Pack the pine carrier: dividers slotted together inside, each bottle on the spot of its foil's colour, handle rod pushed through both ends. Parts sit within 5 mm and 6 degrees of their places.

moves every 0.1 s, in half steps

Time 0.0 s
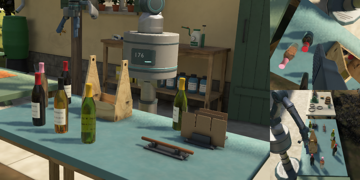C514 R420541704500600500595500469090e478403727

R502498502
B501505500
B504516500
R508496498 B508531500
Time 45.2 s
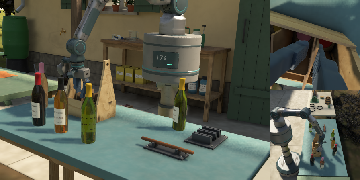C514 R438611641505600508418499558014e478468669

hold
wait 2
R502480502
R500460504
R498446504
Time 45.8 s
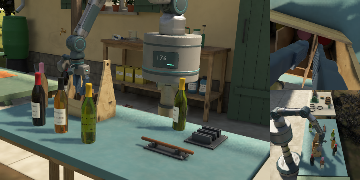C514 R437605642505600508418499558014e479464669

R498438502500498500500
R488422497498494502500
R474408495498492502500
R456408498498490500500
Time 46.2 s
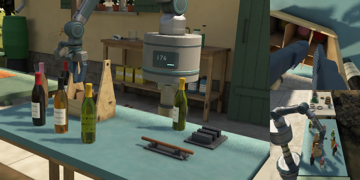C514 R433588641503600507416499554014e481453672

R438418505496490500500
R423430521496490502500
R418440536498492502500
R426450553498492502500
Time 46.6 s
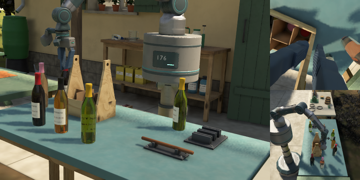C514 R416574646502600504412500548014e479448680

R433460569498490502538
R444466584496490504500
R458472592496492502500
R472478601496492502500
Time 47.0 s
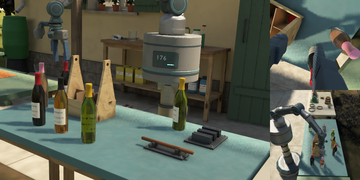C514 R404568665501600502409500542052e474445691

R483484605498490502500
R497490606498490502500
R508496600498492502500
R512500581
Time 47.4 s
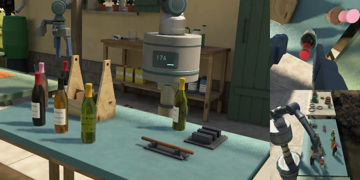C514 R403567687500600499407500536052e473439704

R514500557
R509500528
hold
hold
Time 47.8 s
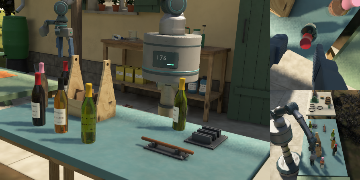C514 R404567692500600500407500536052e473437708

hold
R504518502
R506542500
R508558500
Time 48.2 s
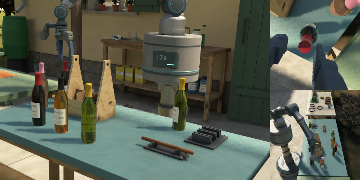C514 R405574692500600500407500536052e471440708

R510560498
R512546499
R512524499
R508508500
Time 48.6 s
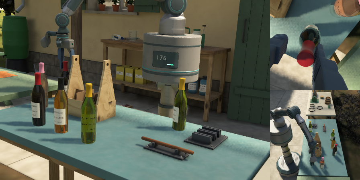C514 R406582692500600500407500536052e469446706

hold
hold
R502496500500500500460
R504496500500500500460
R504496500500500502460
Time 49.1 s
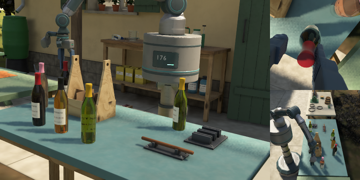C514 R407583691500600500407500536050e468446706

R502496502500500502460
R502496502500500500469
hold
hold
hold
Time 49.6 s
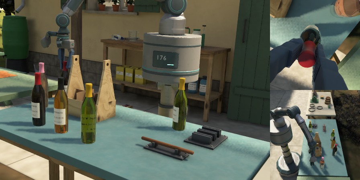C514 R407583691500600500407500536024e469446706

R502478502
R502458500500498500500
R508440498500492500500
R520430495500484500500
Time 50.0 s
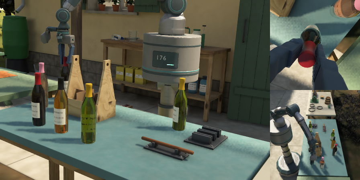C514 R408575691500600500405500532024e471441707

R541422488500476500500
R563420481500470500500
R581428476500466500500
R589436472498464498500
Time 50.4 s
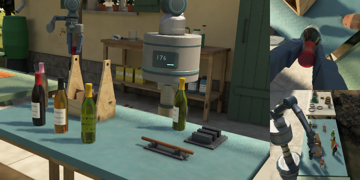C514 R422560686498600500400498509024e482426705

R593444470500464496500
R591450468500466498500
R590454458500466500500
R586458448500464498500
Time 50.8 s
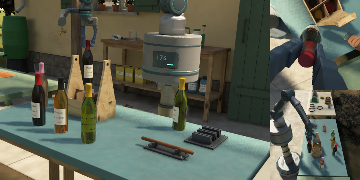C514 R441550678498600500402499482024e496413702

R575466431500464498500
R564478417500466498500
R556488408500466498500
R554492406498464500500
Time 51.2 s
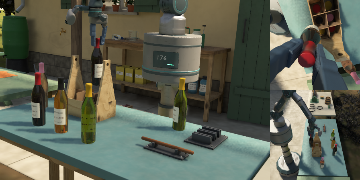C514 R454547659499600501410500457024e505409694

R552496406498464500500
R552500410500466500500
R541502428500476498500
R528500449500486498500
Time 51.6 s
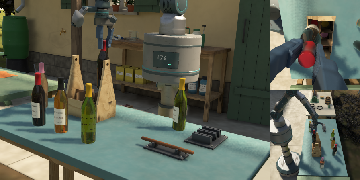C514 R464548642500600500421500438024e510411685

R515496477498492500500
hold
hold
R502494502502502498500
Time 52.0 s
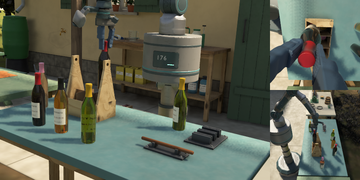C514 R465548640499600499423499437024e511411683

hold
hold
R506508498
R508522496
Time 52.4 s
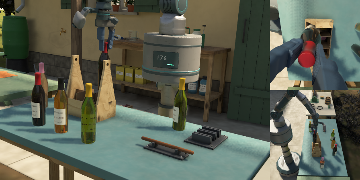C514 R465551640499600500422499437024e510412682

R508528496
R504528498
R504542502
R504558504
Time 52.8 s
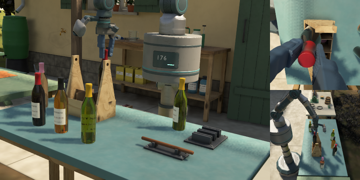C514 R466561639499600500422499437024e507417678

R504568502
R504568500
R504562502
R504550504
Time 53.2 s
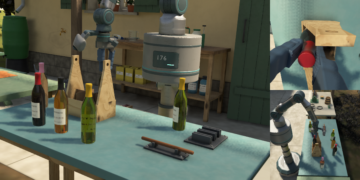C514 R466575639499600500422499437024e500427672

R504532502
R504516502
R502502500
R502496502
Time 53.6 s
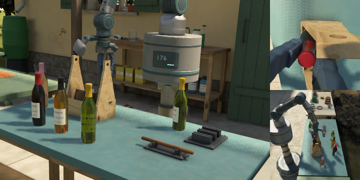C514 R466581639500600500422500437024e498431670

hold
hold
R502498502500500500511
hold
hold
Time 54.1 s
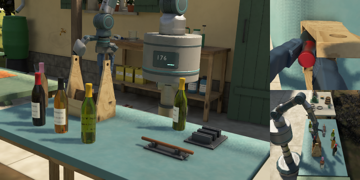C514 R466581639500600500422500437027e498432670

hold
hold
R504498500
hold
hold
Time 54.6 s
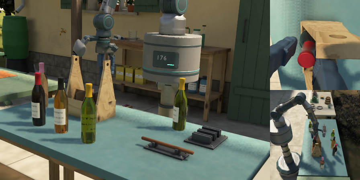C514 R466581639500600500422500437035e498432670

hold
R500476500
R498456498500498500516
R494446496502492502500
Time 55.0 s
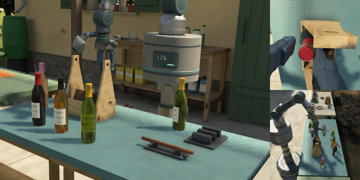C514 R465575639500600500423500436047e499429671

R488444493506484506500
R471442481508476508500
R453444470510470510500
R436454459510466510500
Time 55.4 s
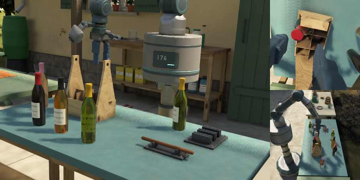C514 R457563633493600505437500422051e503424672

R426466455509466512500
R422480451507466514500
R422488449507466514500
R422494447505466514500
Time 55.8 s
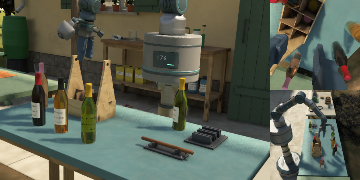C514 R439560622482598509459501409051e501431668

R424500445503464516500
R426508445503464516500
R426514443501466516500
R424516443501466516500
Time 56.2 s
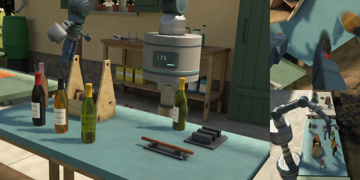C514 R422562610470595505485500401051e496442663

R424514445499464518500
R424514445497464518500
R428512447497466516500
R442510457497474514500
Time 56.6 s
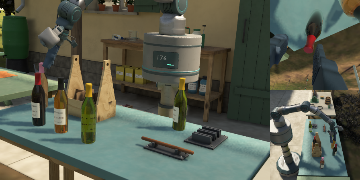C514 R406566598459591496510500401051e491456659

R459506472498482510500
R481500487498490506500
R496498498
hold
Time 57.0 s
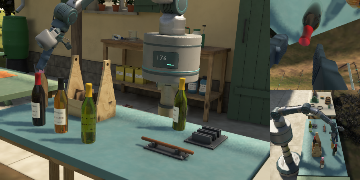C514 R402566595457590493516500401051e489461659

hold
R498510502
R494526504
R488544505
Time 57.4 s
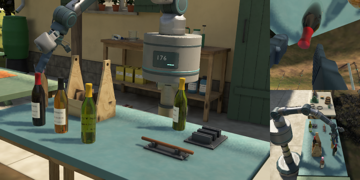C514 R400571595457590493516500401051e488464659

R484554507
R486548507
R490534508
R494520510
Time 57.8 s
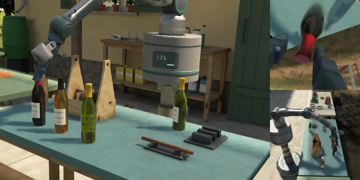C514 R397580596457590493516500401051e486474658

R496512510
R500504506
hold
R504496502
R504496502500500500460
